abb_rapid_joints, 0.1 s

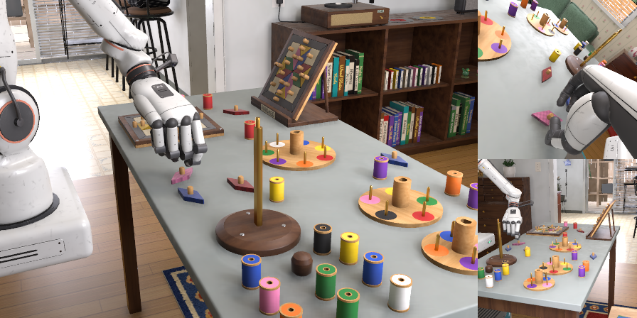R joints -34 -1 139 -65 73 113, 408 56 793, 2 -5 -100, 33 -94 5, 13, tips 24 42 155, 25 91 157, 9 62 105, -14 57 94, -30 55 85. Torso joints 382. Base. Camera 75 -1003 1246, 38 85 -37, 91 -41 -1
MoveAbsJ [-33.7,-1.3,139.3,-65.1,73.2,112.8], vmax, fine, tool0;
g_MoveTo 13.1;
Set_thumb [24.2,42.1,154.8];
Set_index [24.7,91.5,156.9];
Set_middle [8.7,61.6,105.1];
Set_ring [-13.8,56.9,93.8];
Set_little [-29.9,55.2,85.0];
Set_torso [381.6];
Set_base [0.0,0.0,0.0];

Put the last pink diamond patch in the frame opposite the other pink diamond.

MoveAbsJ [-33.9,-0.5,139.5,-65.1,72.5,113.9], vmax, fine, tool0;
g_MoveTo 10.7;
Set_thumb [24.2,45.1,154.8];
Set_index [24.7,88.5,156.9];
Set_middle [8.6,61.7,105.4];
Set_ring [-13.9,57.0,94.0];
Set_little [-29.5,55.2,85.0];
Set_base [0.0,-0.1,0.0];
